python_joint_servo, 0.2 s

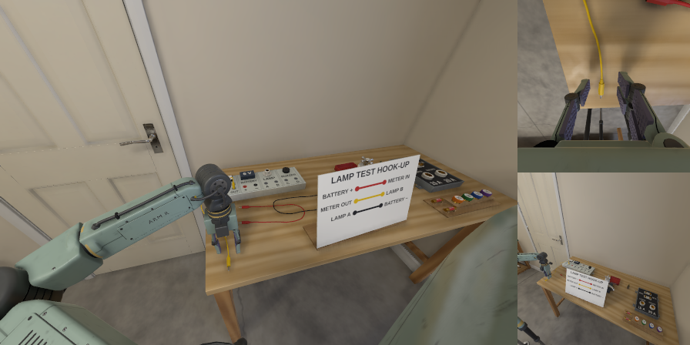R joints -44 91 79 131 -104 -98 112, 536 -130 50, -10 0 -100, -35 -94 3, 46. Torso joints 608. Base. Head -33 36. Camera 229 -48 554, 68 -44 -59, -54 -84 0
arm.servo_j([-0.763, 1.594, 1.378, 2.280, -1.813, -1.708, 1.962])
arm.gripper.move(0.046)
torso.move(0.608)
base.move(0.000, 0.000, 0.000)
head.move(-0.575, 0.628)

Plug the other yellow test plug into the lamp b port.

arm.servo_j([-0.759, 1.598, 1.403, 2.312, -1.793, -1.711, 1.991])
torso.move(0.605)
